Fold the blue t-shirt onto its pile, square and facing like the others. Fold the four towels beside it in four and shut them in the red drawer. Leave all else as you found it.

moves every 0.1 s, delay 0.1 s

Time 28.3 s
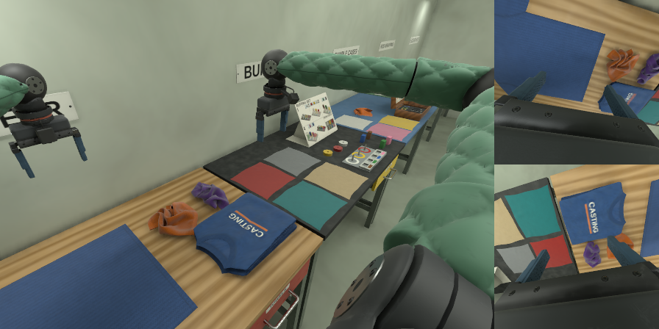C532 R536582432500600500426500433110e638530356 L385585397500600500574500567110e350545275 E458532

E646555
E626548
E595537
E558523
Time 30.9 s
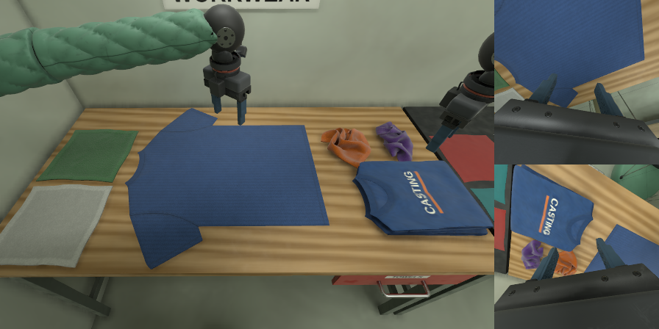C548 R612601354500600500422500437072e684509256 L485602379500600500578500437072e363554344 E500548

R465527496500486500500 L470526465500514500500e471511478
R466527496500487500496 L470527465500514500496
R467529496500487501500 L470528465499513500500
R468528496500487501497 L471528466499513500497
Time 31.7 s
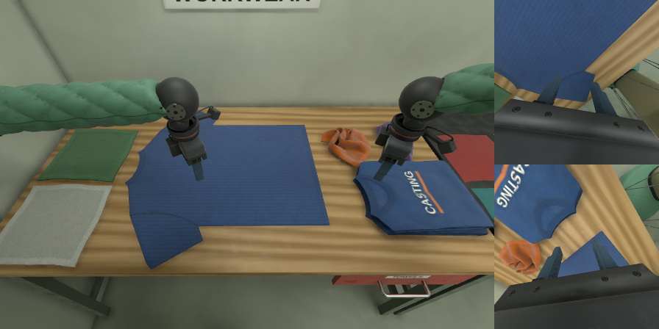C548 R586625352500600500452500412057e670500288 L462625351500600500548500412057e339564323 E500548

R472531497500487500500 L474531469500513500500
R473532497500487501497e475513545 L474532470500513500497
R474532496500487501500e476517542 L475532471500512500500
R475531497501488500497e474517541 L477531472500512500497
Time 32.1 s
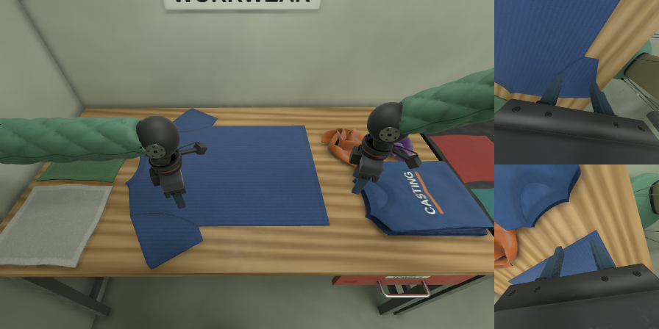C548 R574639351500600500469500405051e660503306 L451639339500600500531500405051e330569310 E500548

R476534497501488500500 L477533472500512501500
R477536497500488500500 L477536472500512500500
R479538498500488500500 L479538475500512500500
R481541497500489500497e465522541 L480541476500511500497
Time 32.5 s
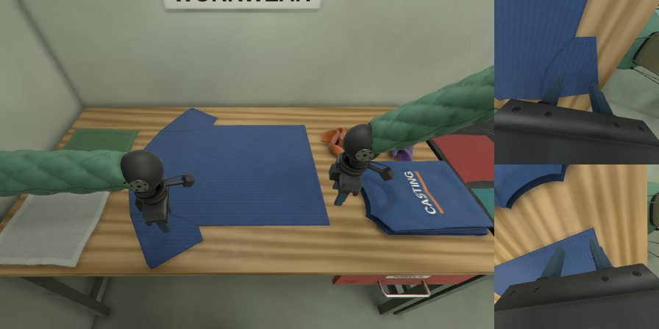C548 R565653350500600500486500401048e650509321 L442653328500600500514500401048e322573298 E500548

R486533497500491501500e461509536 L486533482500509500500
R491524498500494501500e459497531 L490524487500506500500
R495511498e471495519 L495512493
R499503498501499500500
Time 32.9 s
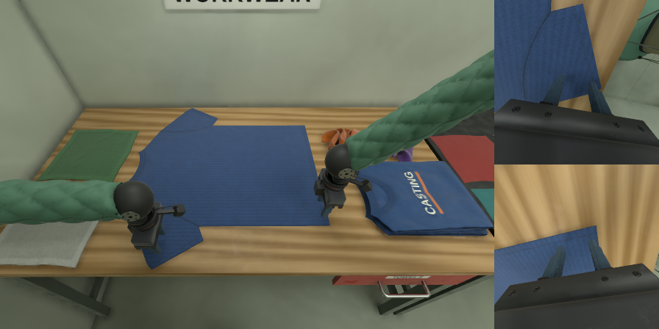C548 R558668350500600500499500400045e636514335 L436668321501600500501500400045e319577290 E500548

hold
hold
hold
hold
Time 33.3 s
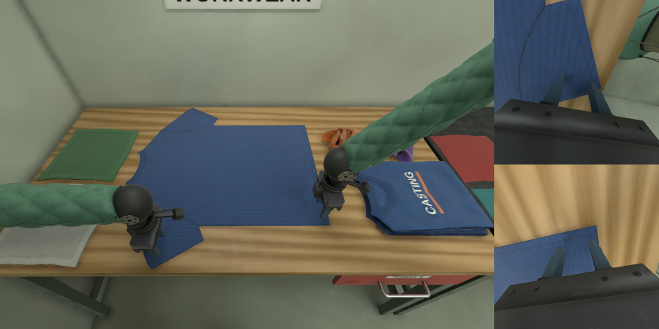C548 R558668349500600500500500400045e634513337 L435669320501600500500500400045e319577290 E500548

hold
L501498499
hold
hold
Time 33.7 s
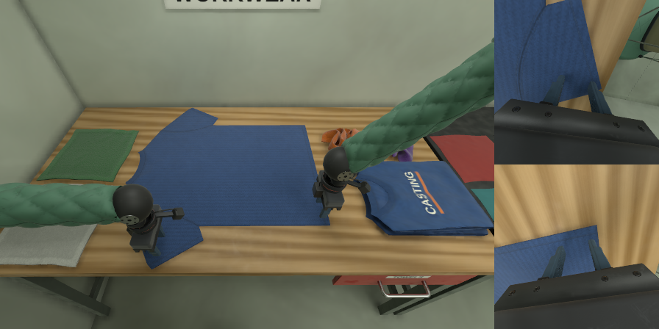C548 R558668349500600500500500400045e634513337 L435669320501600500501500400045e319577289 E500548

hold
R501482498e514499490
R501465496e523491480
R501455495e518479478
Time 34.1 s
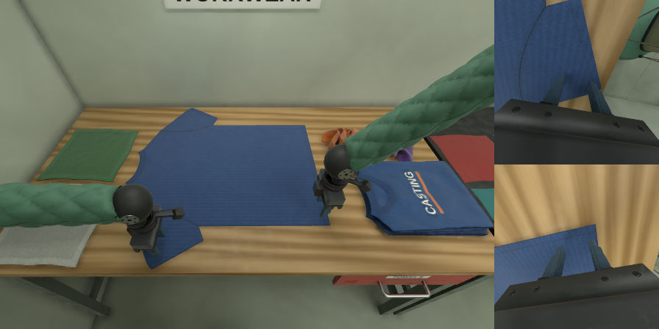C548 R558664349500600500500500400045e636512335 L435669320501600500501500400045e319577289 E500548

R501456495e508473482
R500456496e505471482
R500460497e505476483 L500499500
R500475498
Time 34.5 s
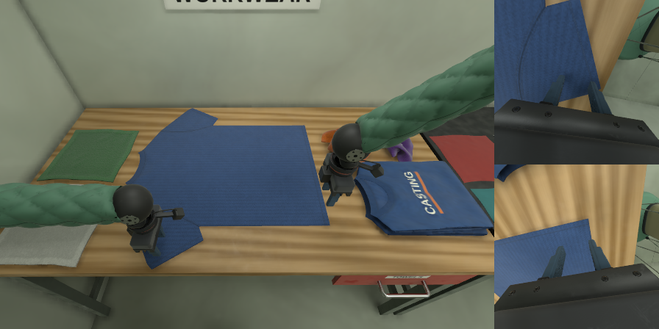C548 R558646348500600501500501400045e642502326 L435669320501600500501500400045e319577290 E500548

R501490499
hold
hold
hold
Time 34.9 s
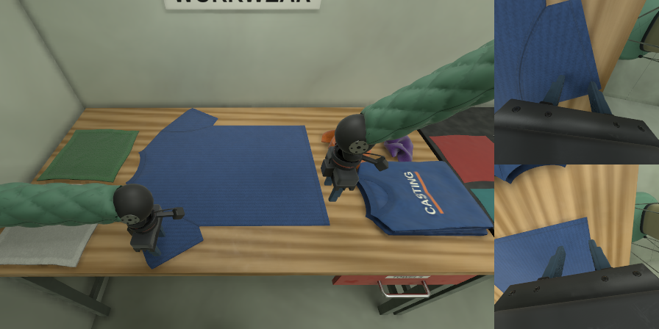C548 R558642348500600500500500400045e644498322 L435669320501600500501500400045e319577290 E500548

hold
hold
R501499498
hold
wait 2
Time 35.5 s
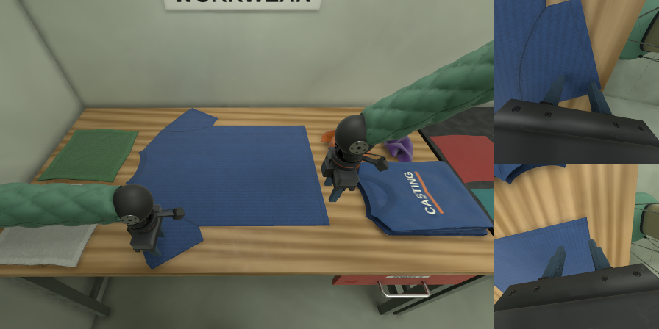C548 R558642348500600500500500400045e644498322 L435669320501600500501500400045e319577290 E500548

hold
R502498499
R505497500
R508496501501501499500
R511495502501502499500
R514494502501502498500
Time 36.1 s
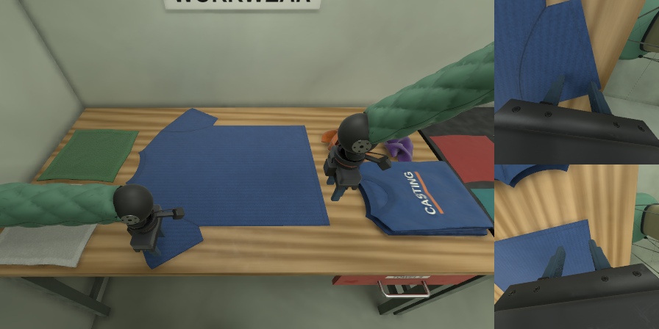C548 R560641348500600501499501400045e645497321 L435669320501600500501500400045e319577290 E500548

R518493503501502498500
R520492503502502498500
R523491504502503498500
R526490503502503497500e513499485
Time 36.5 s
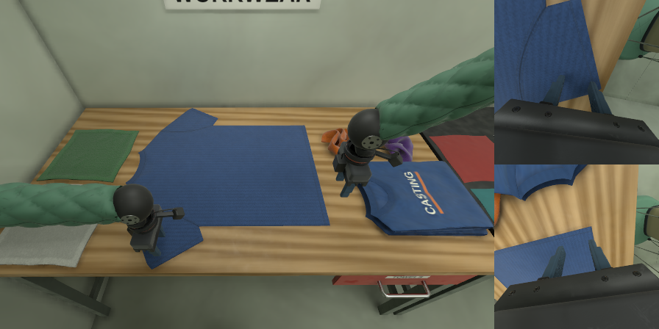C548 R567639350503600503496503400045e648495316 L435669320501600500501500400045e319577290 E500548

R528489503502504497500e513499483
R529488502502504497500e514498481
R531488502502504497500e515498479
R532488501502504496500e517499478
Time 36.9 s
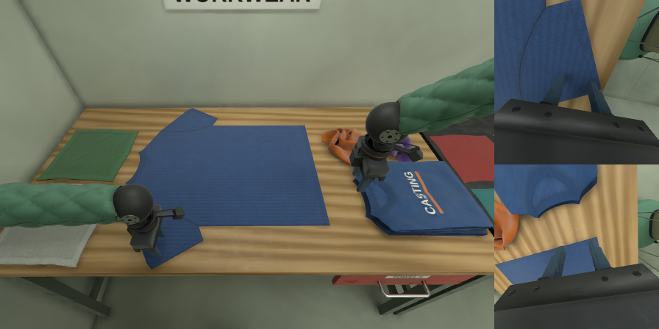C548 R578634351507600505491506401045e655494307 L435669320501600500501500400045e319577290 E500548

R533488499502505496500
R535487498502505497500
R535487497502505497500e518502472
R536488496502505497500e519505471
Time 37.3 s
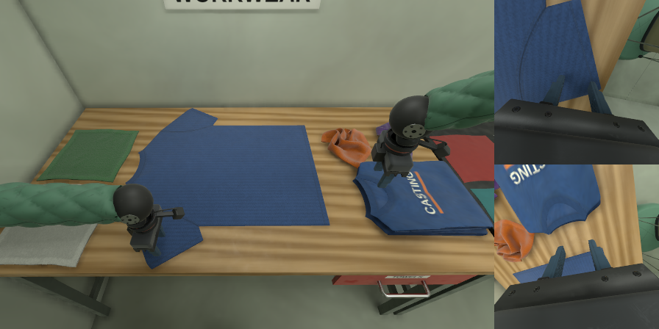C548 R592630352512599507485509402045e663493294 L435669320501600500501500400045e318577290 E500548

R534489494502506497500e518507472
R534489493502506497500e519509470
R532491491501505498500e518511470
R531493490500505498500e518514471
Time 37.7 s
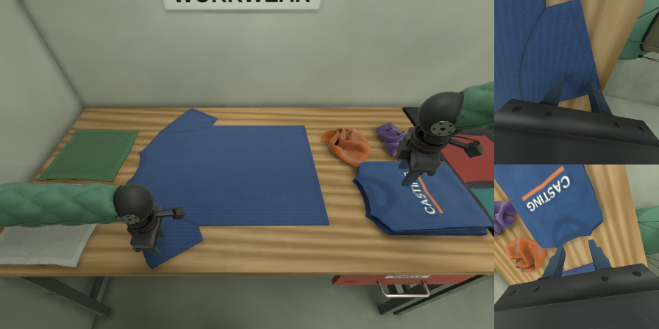C548 R606626350516598509478512403045e673496279 L435669321500600500501500400045e318577290 E500548

R529494489500505498500e517516472
R526496488501505499500e516519472
R523498487500505499500e517522472
R520499486500504500500e515524473
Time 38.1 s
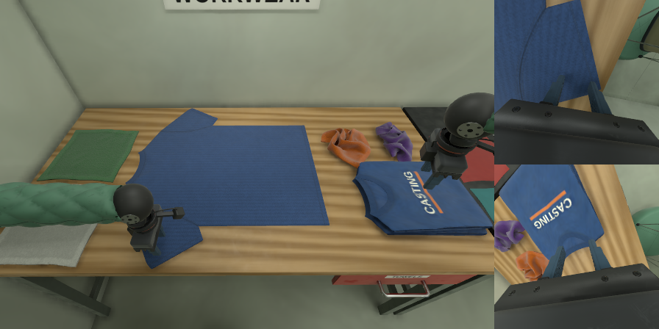C548 R617624345517598508471513405045e681503264 L435669321500600500501500400045e318577290 E500548

R518501486499504500500e514527476
R515503486499504501500e513529477
R511505487499503501500e512532480
R507506488499502501500e511534482
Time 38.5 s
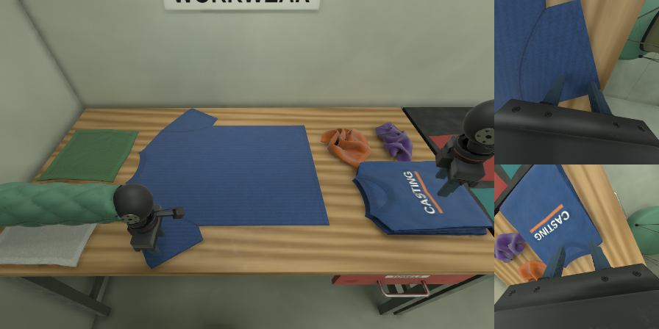C548 R624626341516598506466511407045e688515251 L435668321500600500501500400045e318577291 E500548

R504507489499501502500e509538485
R500508490499501502500e509542486
R497508491498500502500e509547488
R493509492498500503500e507552491
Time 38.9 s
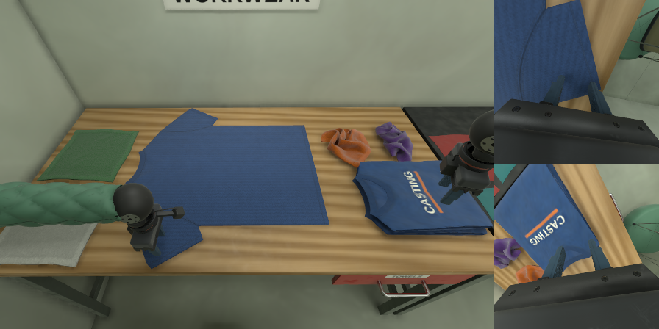C548 R625629337514599504464509407045e691528243 L435668321500600500501500400045e318577291 E500548

R491509495499499503500e505556493
R487510496499498503500e504560495
R484509498499497503500
R482509499498497503500e500558503
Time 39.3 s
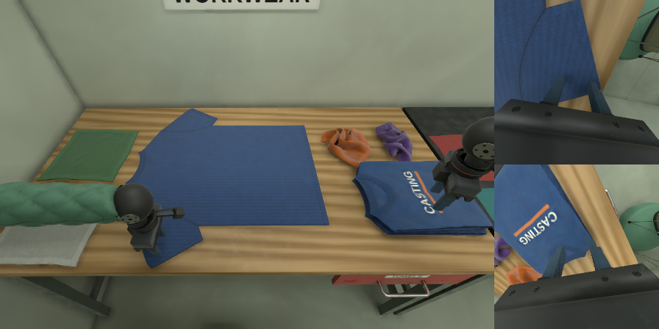C548 R621634336509600502465505406045e693544240 L435668321500600500501500400045e318577291 E500548

R480508500498496503500
R478506502499495503500
R477506503499495502500e495548512
R477505504499495502500e493544515
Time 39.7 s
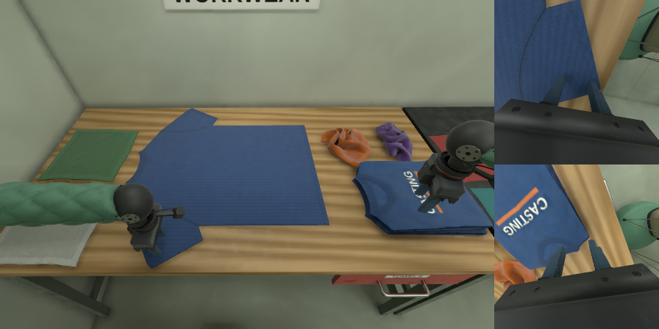C548 R613638336504600500471502404045e693563241 L435668321500600500501500400045e318577291 E500548

R476503505500495502500e491542517
R475503505500495502500e491539518
R475501505500494502500e489536521
R476500506500494501500e489533522
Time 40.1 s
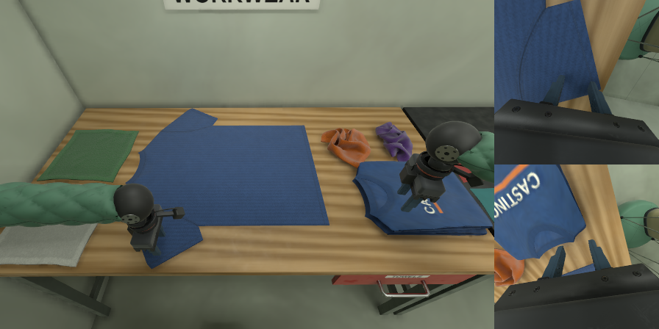C548 R603640339502600500478500402045e690578247 L435668321500600500501500400045e318577291 E500548

R476499506500495501500e488530523
R477498505500495501500e488527522
R477497505500494501500e488524523
R479497505500494501500e488522522
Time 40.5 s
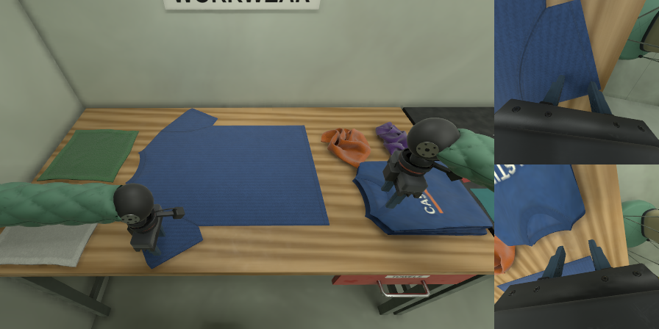C548 R594640341500600499486499401045e686588255 L435669321500600500501500400045e318577290 E500548

R480497505500495500500e488521522
R482497504500496500500e489518520
R483497504500496500500e489516520
R485496503500496500500e490514518
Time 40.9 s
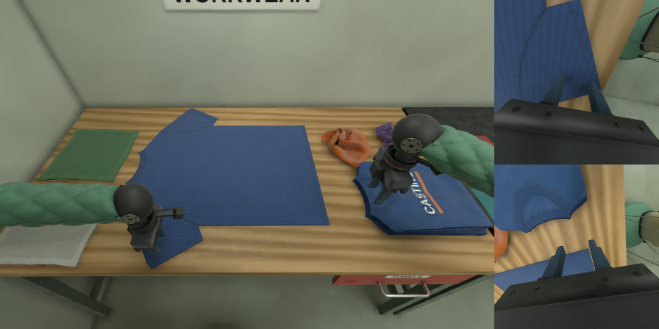C548 R586639344500600499493499400045e683595262 L435669321500600500501500400045e318577290 E500548

R486496503501496500500e491512516
R489496502501497500500e492509513
R491497501500497500500e493508512
R493497501500498500500
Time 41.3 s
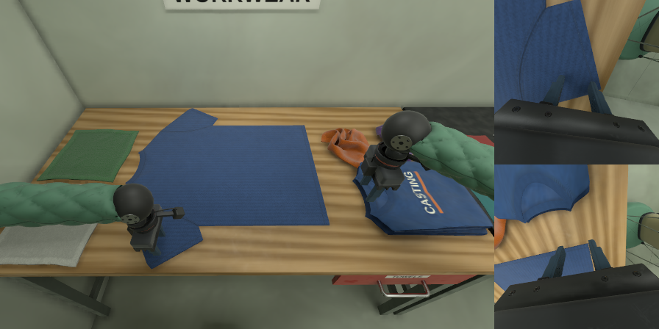C548 R581638345500600500498500400045e680599268 L435669321500600500501500400045e318577290 E500548

R495498501
R497498500500499500500
hold
R499498499
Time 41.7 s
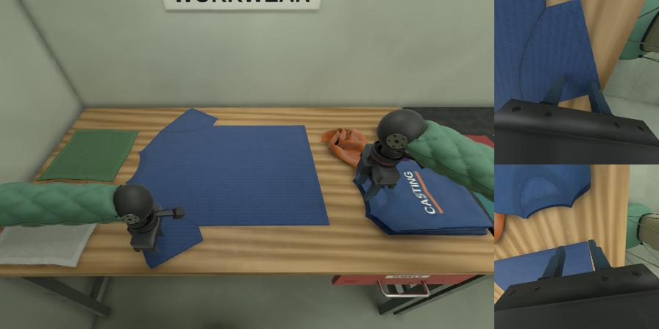C548 R579638346500600500500500400045e679600270 L435668321500600500501500400045e318577290 E500548

hold
hold
R490506500
R479515501 L500499498
R469525502 L500500497
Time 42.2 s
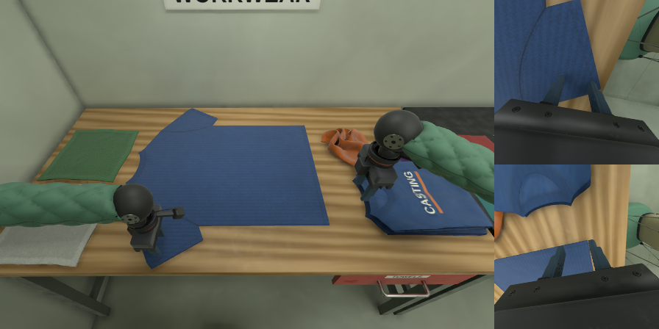C548 R577639346500600500500500400045e677602271 L435668321500600500501500400045e318577291 E500548

R466532503 L500501497
R467538502 L500502497
R473540501 L500502496
R481541501 L500503495
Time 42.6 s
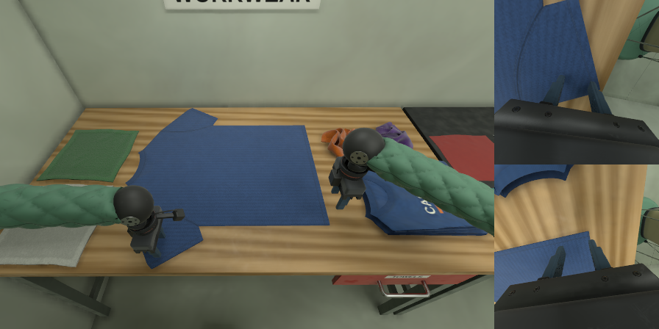C548 R564654347500600499500499400045e668615278 L435669320500600500500500400045e319578290 E500548

R487542500 L500503495
R492537499 L500504496
R496527500 L500504497
R499515500 L500504498
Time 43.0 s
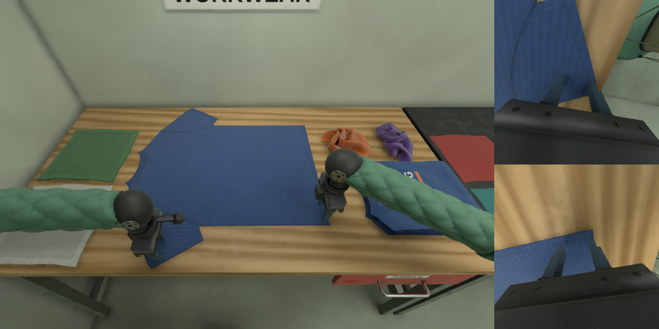C548 R559670348500600499500499400045e663624278 L435671318500600500501500400045e319578290 E500548

R500508499 L501503499
R501503499 L501503499
R501502499 L500503499
R500502500 L500503499
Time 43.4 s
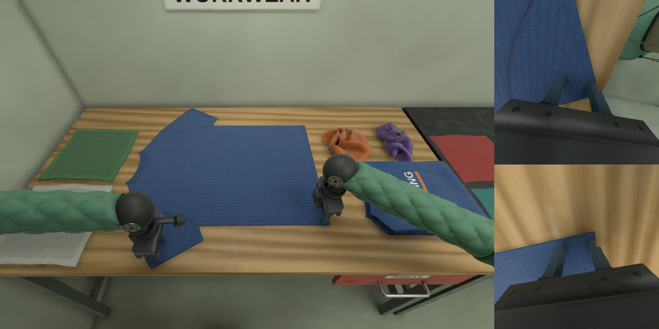C548 R559674348500600499500499400045e662625277 L435673318500600500501500400045e319579290 E500548

R500503499 L500503499
hold
hold
hold
hold
